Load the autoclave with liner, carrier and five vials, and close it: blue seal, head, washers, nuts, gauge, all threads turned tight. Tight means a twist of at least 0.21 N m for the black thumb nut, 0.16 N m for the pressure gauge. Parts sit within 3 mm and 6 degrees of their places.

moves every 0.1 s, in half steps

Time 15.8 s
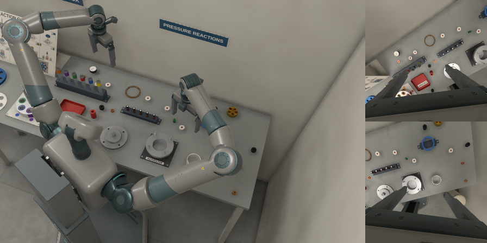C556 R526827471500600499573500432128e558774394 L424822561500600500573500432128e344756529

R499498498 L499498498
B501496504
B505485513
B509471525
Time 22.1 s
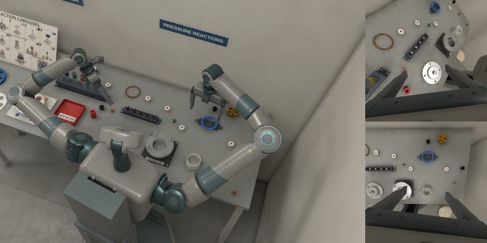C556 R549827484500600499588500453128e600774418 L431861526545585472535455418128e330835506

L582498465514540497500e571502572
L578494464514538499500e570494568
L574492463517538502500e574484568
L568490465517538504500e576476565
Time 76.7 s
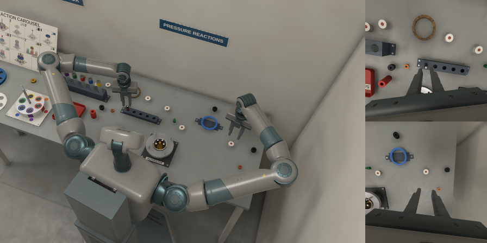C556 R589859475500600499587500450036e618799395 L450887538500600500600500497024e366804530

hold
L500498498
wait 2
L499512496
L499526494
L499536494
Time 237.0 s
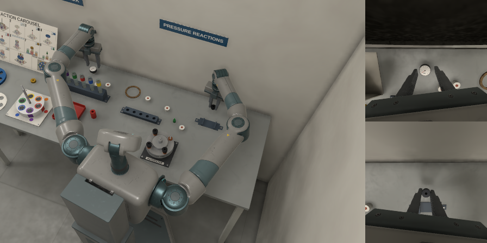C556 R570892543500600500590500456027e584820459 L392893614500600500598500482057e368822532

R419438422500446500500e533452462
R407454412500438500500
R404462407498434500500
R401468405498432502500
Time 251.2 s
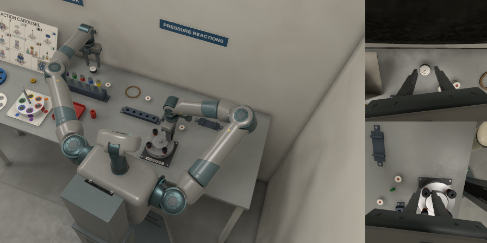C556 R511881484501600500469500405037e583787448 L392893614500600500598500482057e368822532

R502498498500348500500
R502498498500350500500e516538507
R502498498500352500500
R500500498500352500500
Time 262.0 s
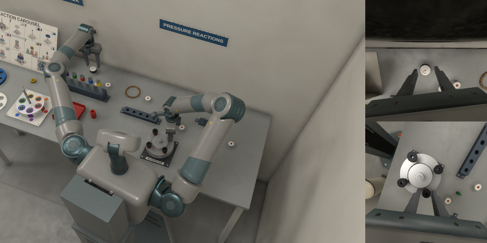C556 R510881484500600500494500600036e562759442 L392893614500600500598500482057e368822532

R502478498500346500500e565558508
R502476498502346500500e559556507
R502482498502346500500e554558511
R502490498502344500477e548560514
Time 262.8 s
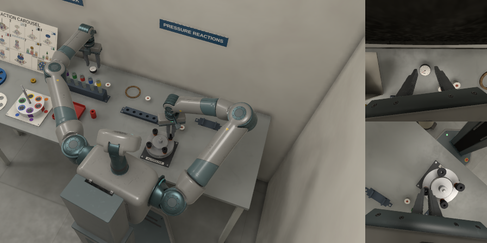C556 R511877484500600500404500471013e580778445 L392893614500600500598500482057e368822532

R502498498500344500500
R500500498500346500500
R500500498500348500500e520550514
R502500498500350500500
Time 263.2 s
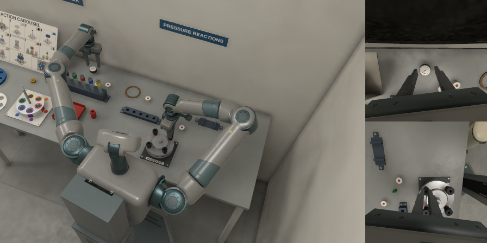C556 R511877484501600499462500408013e584787447 L392893614500600500598500482057e368822532

R502498498502352500500e516542509
R501498496500352500500
R500498498500352500500e512540510
R500500498500352500500
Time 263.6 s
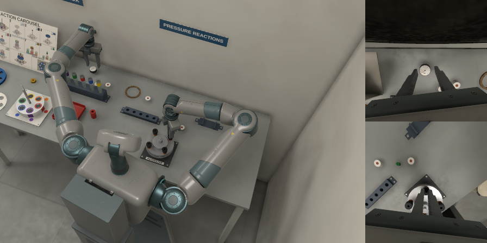C556 R511877484501600500545500411013e586794449 L392893614500600500598500482057e368822532

R500500498500352500500
R502498498500354500500e512538508
R502500498500354500500
R502500498502354500500
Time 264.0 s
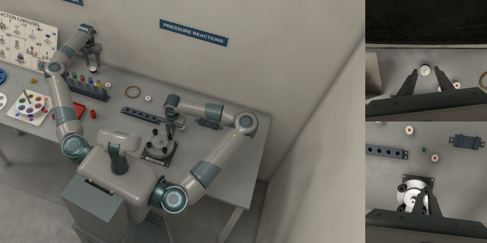C556 R511877484500600500597500475013e588800450 L392893614500600500598500482057e368822532

R499508496
R502516498500492500500e499510504
R502520498500578500500
R502522498500626500500
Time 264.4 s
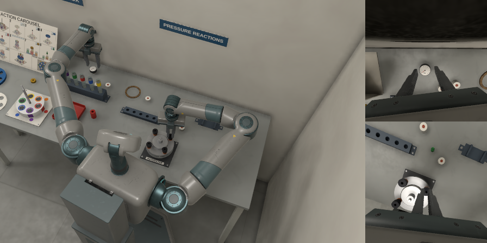C556 R511878484500600500598500479013e588802451 L392893614500600500598500482057e368822532

R502526498500644500500e492486502
R502532498498648500500e491488504
R502534498498648502500e492486502
R501534496500648502500e492488502
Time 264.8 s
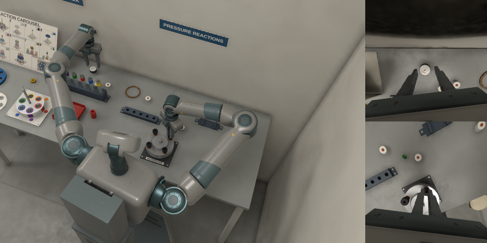C556 R511878484500600500550500414013e587797450 L392893614500600500598500482057e369822532

R501534496500648502500e490490502
R501534496500648500500e490488502
R501534496500650500500e488484503
R501534496500650500500e488482503
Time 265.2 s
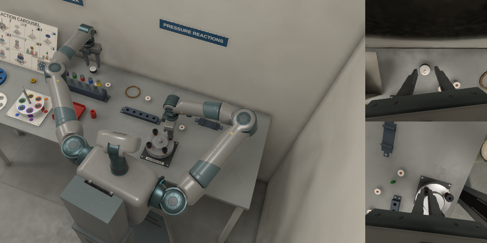C556 R511878484501600500480500402013e585792449 L392893614500600500598500482057e369823532

R501534496500650502500e486478501
R502534498500650500500
R500534498500650500500
R498534498500650500500
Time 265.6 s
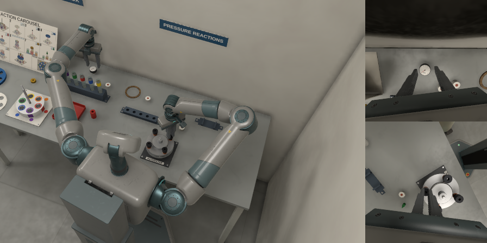C556 R511878484501600500409500459013e583786447 L392893614500600500598500482057e369822532

R502534498500650502500e480476502
R502534500498652500500e476472503
R502534500498652500500e472470504
R501534496500650502500e472470502
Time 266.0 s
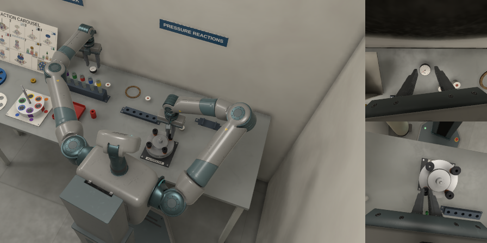C556 R510878485500600500409500542013e579779446 L392893614500600500598500482057e369822532

R503534493500650502500e468470503
R503534493500650502500e466466501
R498534492498626502500
R495534495500580502500
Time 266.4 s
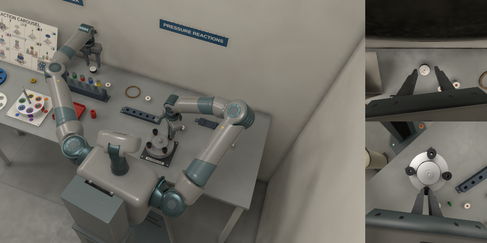C556 R511878484500600500464500593013e574771444 L393893614500600500598500482057e369822532

R493534495500538502500
hold
R495534495
hold
R495532495
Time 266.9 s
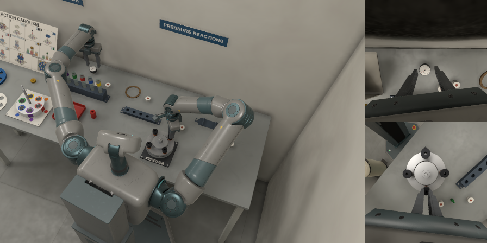C556 R511878484501600500472500596014e573770444 L393893614500600500598500482057e369822532

R495524495
R495514495
R495504495
R493494495500496502500
R491480496500454502500
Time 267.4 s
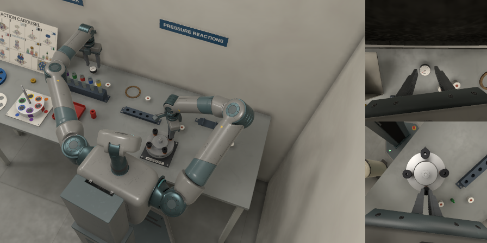C556 R511878484500600500472500596013e573769443 L392893614500600500598500482057e368823532

R489468498500404502500
R488466501500368500500
R482474504500352500500e520546524
R473482508500348500500e507546533
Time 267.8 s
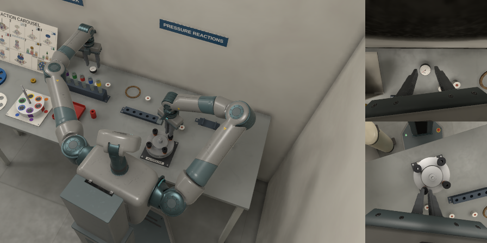C556 R509873485500600499421500561013e577775445 L392893614500600500598500482057e368822532

R466488512500346500500e500548539
R462492513502344500500e495552542
R460494513502344502500e490554545
R457498511500346502500e486556546
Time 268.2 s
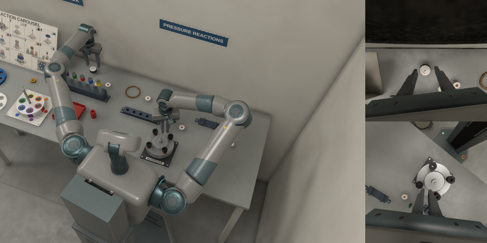C556 R502872487501600500403500475013e576782451 L392893614500600500598500482057e368822532

R458500513500346500500e482556547
R457506511500346500500e480558547
R462508513502346500500e479556544
R465512510500344500500e482558541
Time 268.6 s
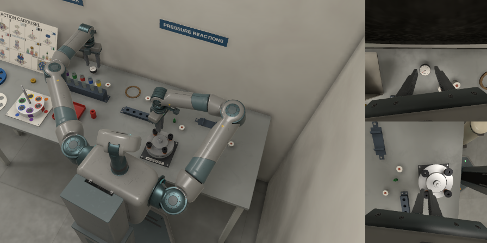C556 R495872490501600500458500409013e573791458 L392893614500600500598500482057e368822532

R471514508500344500500e485558536
R479522505500346500500e491564533
R484528503500346500500e496562528
R492524500500348500500e500558520
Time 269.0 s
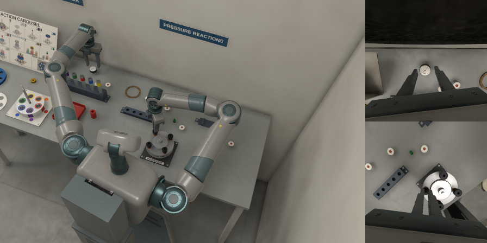C556 R491876491501600500545499411013e571801464 L392893614500600500598500482057e368822532

R498516498502360500500e503548514
R500516498500436500500e502528508
R502520498500528500500
R502522498500602500500
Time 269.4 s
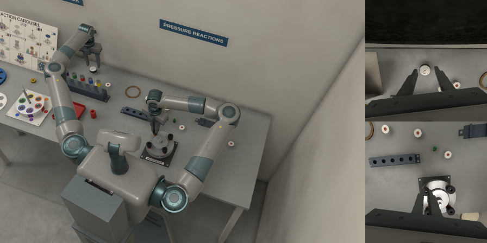C556 R491878491500600500584500446013e571806465 L392893614500600500598500482057e368822532

R500524498500634500500
R500528498500644500500e494486499
R500532498500646502500e492488500
R499534496500648500500e494486499
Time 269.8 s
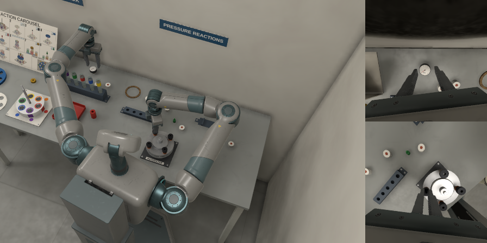C556 R491878491501600500517500401013e570801464 L393893614500600500598500482057e369822532

R499534496500648500500e492484500
R498534498500648500500e490482500
R498534500500648500500e491480498
R498534500500650500500e487480499
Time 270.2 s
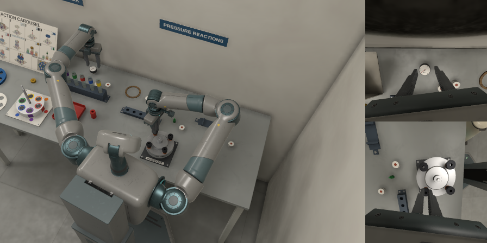C556 R491878491500600500438500421013e569795463 L393893614500600500598500482057e369822532

R498534500500650500500e487480499
R500534500500650500500e485478499
R500534500500650502500e485474497
R502534500500650502500
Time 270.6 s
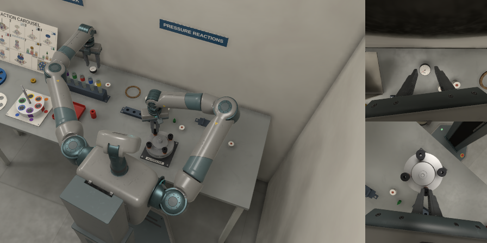C556 R490878491500600500400500493014e567789461 L392893614500600500598500482057e369823532

R502534498498644502500
R501534496498606500500
R497534495500562502500
R498534492
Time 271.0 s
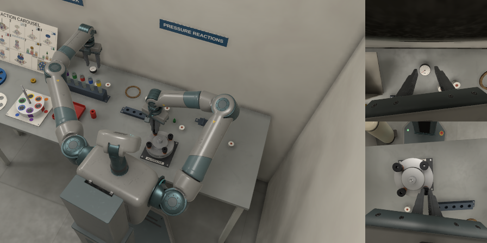C556 R491878492500600500416500554013e564783460 L392893614500600500598500482057e369822532

hold
hold
hold
R498524492 L497502495
R498516492 L492508492
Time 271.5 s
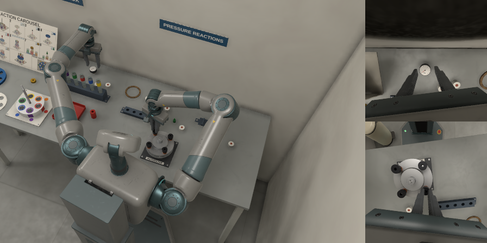C556 R491878492500600500418500557013e564783460 L392893614500600500598500482057e368822532

R498504492 L492522492
R500488492 L494534493
R504466489 L499540494
R514444489500500502511 L499536496
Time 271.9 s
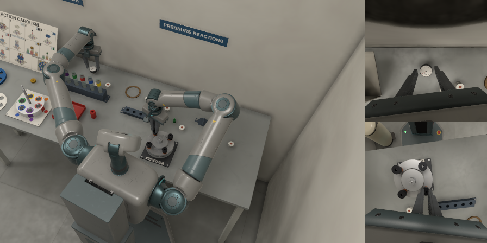C556 R491877491500600500418500558013e565782459 L391899613500600500598500482057e366825531

R535434482500496500500 L501526496
R558440475500492500518 L501514496500498500475
R588454464500488500500 L502508498
R611468455500486500500e595500420
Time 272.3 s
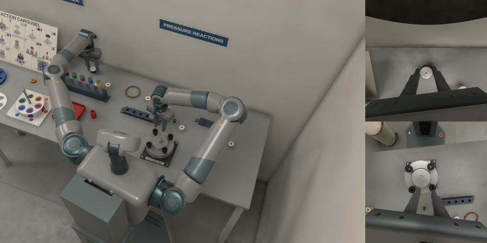C556 R499867488500600500416500554036e573778451 L391902613500600500598500482043e366826531

R626480450500484500500e603510410
R630486447500484500500 L501498496
R632488446500484498500 L505478493e504484499
R632488446500484498500 L511452483
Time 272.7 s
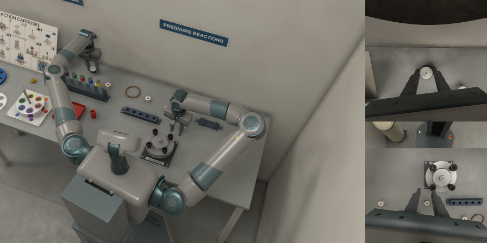C556 R520864480499600500411499546036e591780434 L391902613500600500598500483043e367826531

R633488446500482498500 L525424466
R633488444500482498500 L541410444
R633488444500482498500e573540384 L561414423500498500500
R632488446500484498500e564542383 L574428408
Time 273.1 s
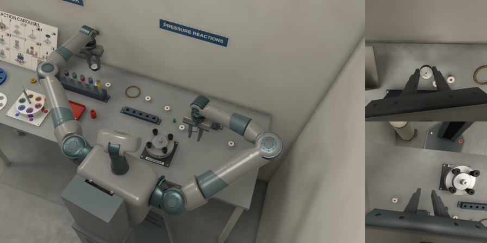C556 R542862471500600500407499537036e606787414 L397889606500600500599500483043e361819528

R632488448500484498500e556542383 L583446396
R632488448500484500500e546546385 L586460391500498500500
R626490450500482498500e537542391 L590470386498496498500
R618490451500484498500 L591476386498496498500
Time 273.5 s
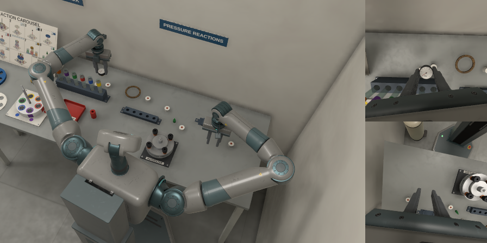C556 R564860463499600500404499528036e615794393 L411881589499600501599501484043e354815524

R600490460500486498500 L591478386498496498500
R579492468500490498500 L591482386e511484504
R547494479 L591482386498496498500e518480506
R522498489 L591482386e525480511
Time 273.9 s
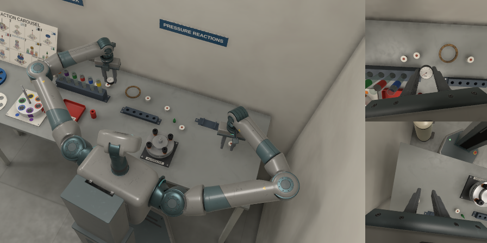C556 R579859457499600500402499521036e618799381 L426878570500600501599500486043e354813524

L591482386498496498500e534478515
L592482388e543478519
L592482388e552474521
L591482386498498500500e560472524
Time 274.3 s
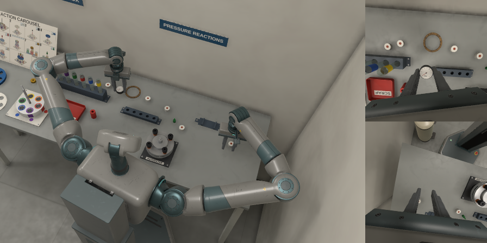C556 R580859457500600500402500521036e618799381 L442875551500600501599500488043e360809526

L591482386498496500500e567468524
L591482386e575464524
L591482386498496498500
L592482388
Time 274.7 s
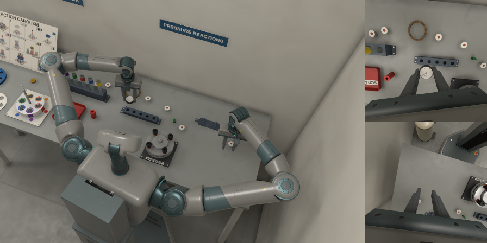C556 R580859457500600500402500521036e618799381 L457872533500600501600500490043e372803530

L591482386
L590482388500498500500
L590482386500496500500e617456511
L590482386e624454503
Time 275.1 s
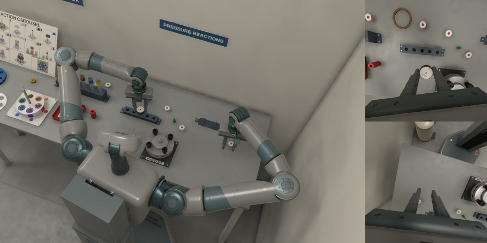C556 R580859457500600500402500521036e618799381 L472870514499600501600501492043e390796533

L590484386498496498500e626454497
L590486388
L585492393498496498500
L580496400
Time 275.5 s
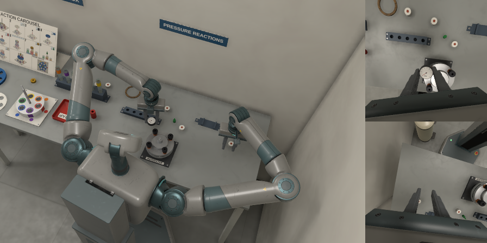C556 R580859457500600500402500521036e618799381 L487868495499600500600501494043e412788531

L567498414
L550498432500498498500
L529498457
hold
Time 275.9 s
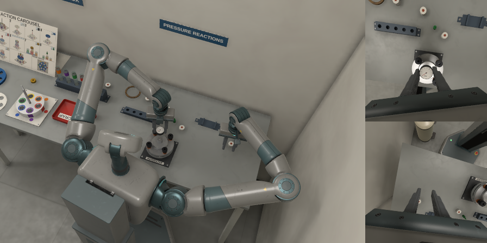C556 R580859456500600500402500521036e618799381 L497868483500600500600500495043e428785528

hold
hold
hold
hold
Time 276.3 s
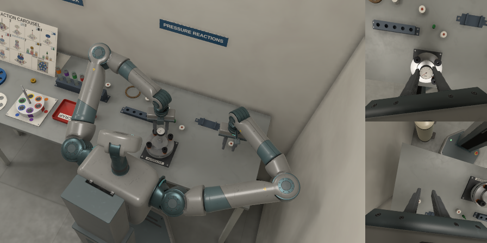C556 R580859457500600500402500521036e618799381 L498868482500600500600500495043e428785528

hold
hold
R496496501 L494500501
R494496501 L492500502
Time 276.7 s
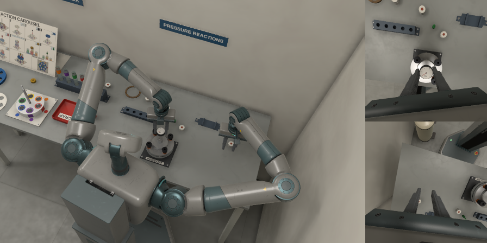C556 R580859457500600500402500521036e618799381 L498868483500600500600500495043e428785528

hold
R496498501
hold
hold
L497500486
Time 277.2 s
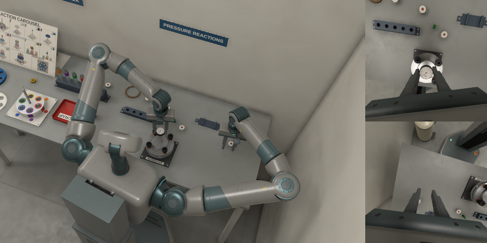C556 R580859457500600500402500521036e618799381 L497868483500600500600500495043e428785528

L497500476
L497502470
L499502476
L499508484
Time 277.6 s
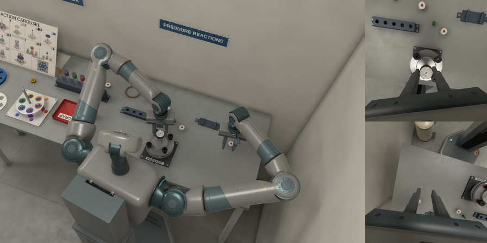C556 R580859457500600500402500521036e618799381 L497868479500600500600500495043e430784527

L498512492
L497516497
L496516499
L496514499
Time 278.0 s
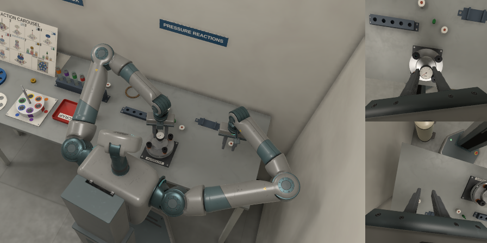C556 R580859457500600500402500521036e618799381 L497871478500600500600500495043e431786528

L498510500500508500500
L498506500500550500500e504520507
L500504498500598500500
L500504498500634500500
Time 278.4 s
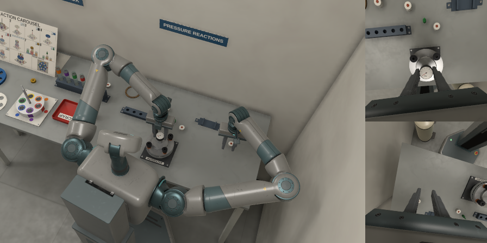C556 R580859457500600500402500521036e618799381 L497872478500600500593500463043e431788529

L500504498500646500500
L498504498500648500500
L498504498500648500500e506550517
L498504498500650500500
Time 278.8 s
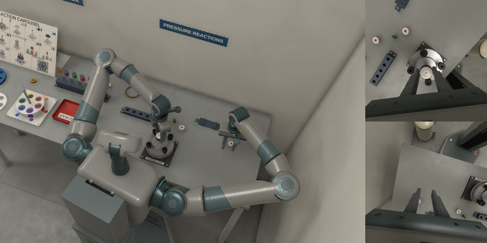C556 R580859457500600500402500521036e618799381 L498872478500600500534500406043e432796532

L498504498500650500500
L498504498500650500500
L498504498500648500500
L498504498500648500500e508546510
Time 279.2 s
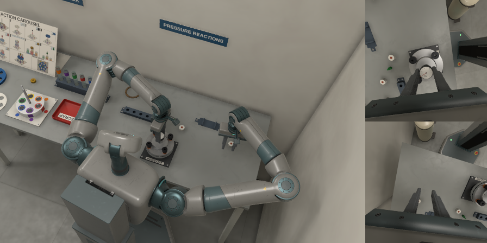C556 R580859457500600500402500521036e618799381 L498872478500600500451500413043e434804534

L498504498500648500500
L498504500500650500500
L498504500500650500500
L498504500500650500500
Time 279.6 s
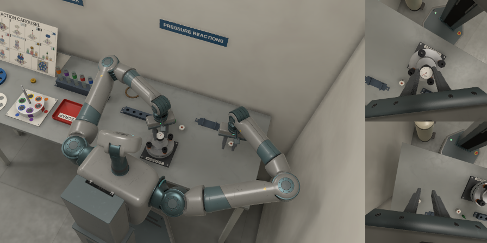C556 R580859457500600500402500521036e618799381 L497872477500600500402500480043e435811535

L498504500500648500500e509540504
L498504500500648500500
L498504500500648500500
L498504500500650500500
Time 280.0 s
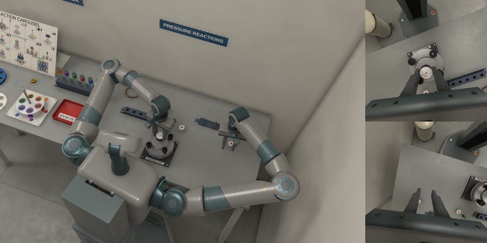C556 R580859457500600500402500521036e618799381 L497872478500600500420500561043e437817536

L498504500500650500500
L498504500500650500500
L500504500500648500500
L500504500500640500500e510538500
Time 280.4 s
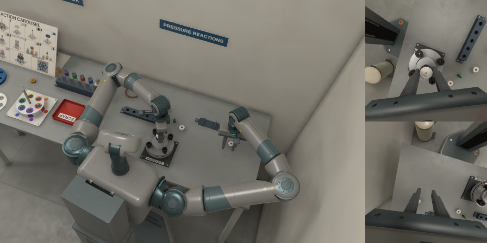C556 R580859457500600500402500521036e618799381 L497872478500600500494500600043e439823536

L500504500500602500500
hold
hold
L500504500500506500500
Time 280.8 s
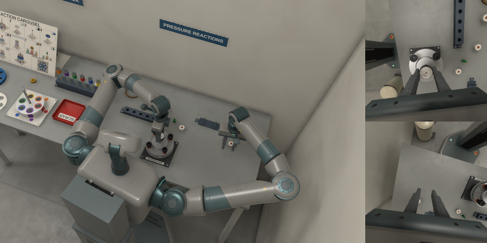C556 R580859457500600500402500521036e618799381 L497872478500600500527500596043e440826536

hold
hold
hold
L500506500500452500510e484458501
L500506500500404500508
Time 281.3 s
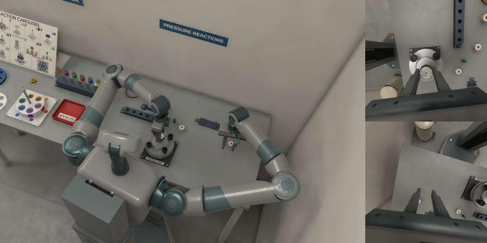C556 R580859457500600500402500521036e618799381 L497872478500600500523500597052e439825536

L500502500500366500500e478438501
L497496497500356500500
L498496498500354500500
L498498498500352500500
